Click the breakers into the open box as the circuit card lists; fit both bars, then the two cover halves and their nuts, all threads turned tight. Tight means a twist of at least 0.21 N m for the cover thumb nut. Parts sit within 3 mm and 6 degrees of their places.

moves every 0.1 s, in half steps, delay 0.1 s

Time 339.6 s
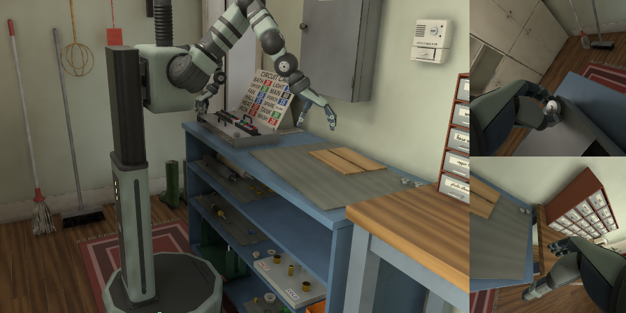C520 R561581547500600500598500478081t513490603i518589604m503590605r489590602e512496598 L458624775500600500594500535023t511479605i521444605m504444606r492464546e473546730

L498500500500412500500t500501500e383466591
L498500502500400500500t501503500i500497500m500497500
L500500498500394500500
L500500496500392502500t500502500m500498499
L500500496498392502500
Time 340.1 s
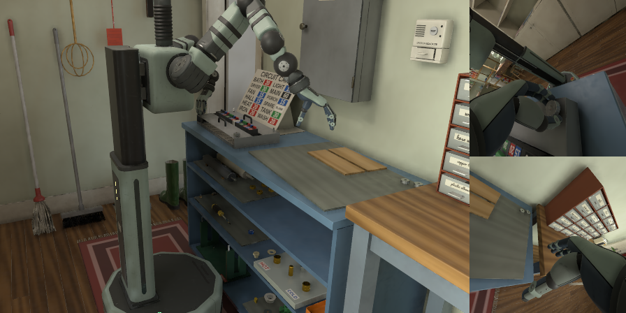C520 R561580547500600500598500478081t513490603i518589604m503590605r489590602e512496598 L457625775500600500527500596029t511482604i521441605m505441605r492464546e440538752

L500502498500390500500t501499500i499500500r500501504
L500502498500390500500i499500500r500501505
L500502498500392500500r500500505e429446495
L498502498500392500500t501499500m501500501r500501505
L498502498500392502500
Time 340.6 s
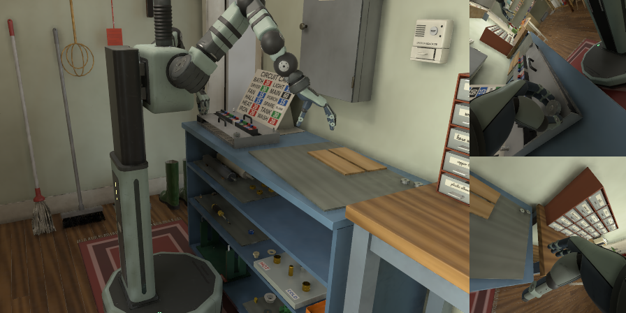C520 R561580547500600500598500478081t513490603i518589604m503590605r489590602e512496598 L457625775500600499429500571029t512482604i520441605m505440605r492464551e419527753

L498502498500390502500r500502503
L500500500502392502500r500501502
L500500500502392502500
L498500500502390502500
L498502500502392500500
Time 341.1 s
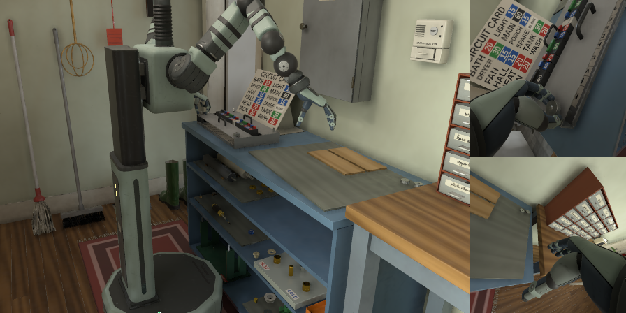C520 R561580547500600500598500478081t513490603i518589604m503590605r489590602e512496598 L457625775499600499401499483028t512481604i520441605m506440606r492466555e412518750

L500500500502400500500
L498500498502414502500e547474484
L500500498502420502500
L500502500502422500500
L500502500500422500500
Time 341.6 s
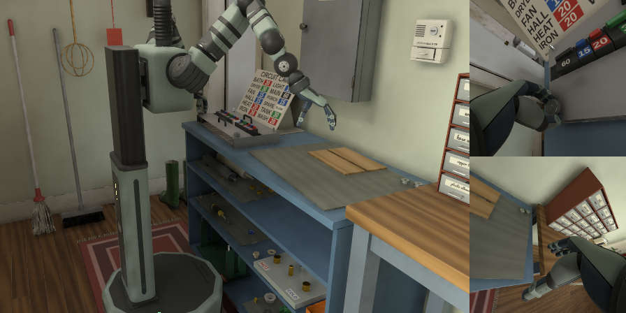C520 R561581547500600500598500478081t513490603i518589604m503590605r489590602e512497598 L457625775499600499453499412028t512481604i520441605m506440606r492466555e422513746

L500502500500418500500
L498502500500410502500
L498502500500404502500
L498500500500394502500
L498502500500390502500
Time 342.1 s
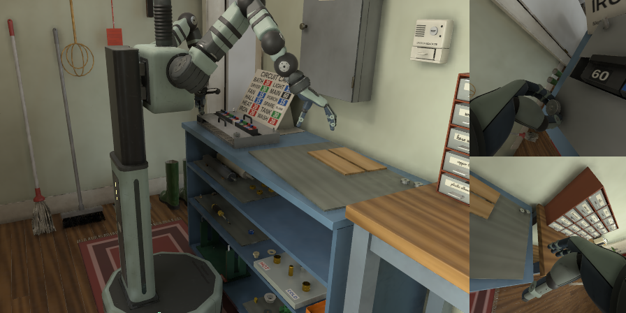C520 R561581547500600500598500478081t513490603i518589604m503590605r489590602e512496598 L457625775500600499541499409028t512481604i520441605m506440606r492466555e449517739

L498502498500390502500
L498502498500390502500
L498502500502388502500
L498502498500388502500
L498502498500390500500
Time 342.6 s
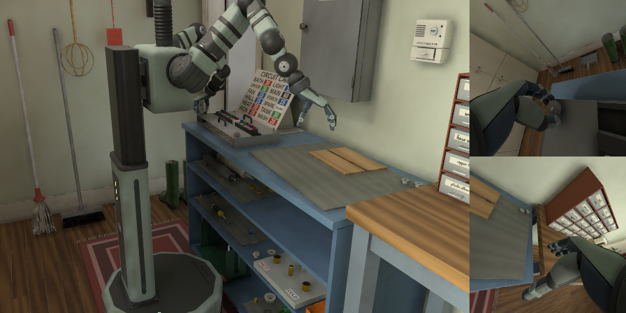C520 R561581547500600500598500478081t513490603i518589604m503590605r489590602e512496598 L458625775499600500598501481028t512481604i520441605m506440606r492466555e456527740

L498504498500390500500
L500504498500392500500e501548512
L500502498500390500500
L500500498500392500500e456524531
L498502498500396500500e431506537
